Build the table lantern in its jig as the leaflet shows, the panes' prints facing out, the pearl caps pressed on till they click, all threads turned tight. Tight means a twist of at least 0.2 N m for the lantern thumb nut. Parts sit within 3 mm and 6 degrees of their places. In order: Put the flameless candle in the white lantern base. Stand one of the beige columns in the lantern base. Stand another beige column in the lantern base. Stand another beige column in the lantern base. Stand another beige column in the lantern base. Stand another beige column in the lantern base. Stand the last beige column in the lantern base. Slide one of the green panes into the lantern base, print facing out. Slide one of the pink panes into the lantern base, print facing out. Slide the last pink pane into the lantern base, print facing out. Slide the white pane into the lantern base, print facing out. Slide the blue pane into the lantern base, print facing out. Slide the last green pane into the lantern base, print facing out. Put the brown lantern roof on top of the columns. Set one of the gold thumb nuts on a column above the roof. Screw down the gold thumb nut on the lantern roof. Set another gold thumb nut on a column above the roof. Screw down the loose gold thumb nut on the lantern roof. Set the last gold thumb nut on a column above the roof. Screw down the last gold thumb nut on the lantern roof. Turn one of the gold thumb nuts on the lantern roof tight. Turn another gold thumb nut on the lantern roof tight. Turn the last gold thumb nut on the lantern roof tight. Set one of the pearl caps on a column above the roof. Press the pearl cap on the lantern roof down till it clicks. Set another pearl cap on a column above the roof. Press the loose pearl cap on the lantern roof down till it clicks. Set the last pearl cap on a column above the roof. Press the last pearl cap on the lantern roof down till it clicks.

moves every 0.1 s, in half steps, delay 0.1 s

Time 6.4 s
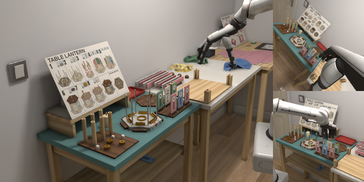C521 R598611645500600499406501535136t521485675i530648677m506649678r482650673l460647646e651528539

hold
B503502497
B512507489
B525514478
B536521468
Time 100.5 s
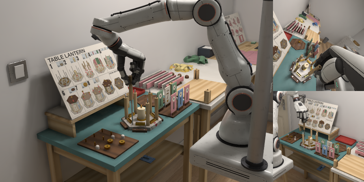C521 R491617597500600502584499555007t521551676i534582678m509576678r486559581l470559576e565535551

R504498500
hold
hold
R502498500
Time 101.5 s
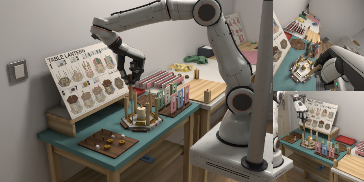C521 R490615597500600502584499555006t521551676i534582678m509575677r486559581l470559576e565535550

hold
hold
hold
R502498500
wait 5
R504502500504500500500
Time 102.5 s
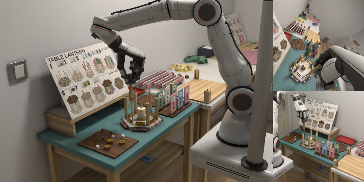C521 R490615597500600502584499555006t521551676i534582678m509575677r486559581l470559576e565535550

R504506498506500498500
R504506498
R502504500
R502504502
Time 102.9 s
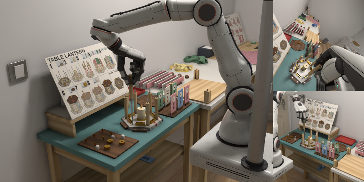C521 R491616597501600505584496555006t521551676i534582678m509575677r486559581l470559576e565535550

R502506500
R504508500
R504508500
hold
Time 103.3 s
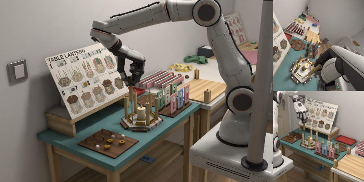C521 R491618597501600505584496555006t521551676i534582678m509575677r486559581l470559576e564535550

R502500500
hold
hold
R502528500
R502562500
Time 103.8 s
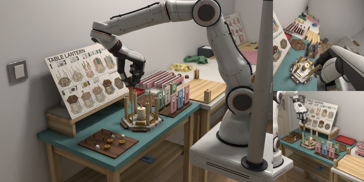C521 R491619597501600504584497555006t521551676i534582678m509575677r486559581l470559576e564536550

R504586500
R504592500
R502590500500500502500
R502582500
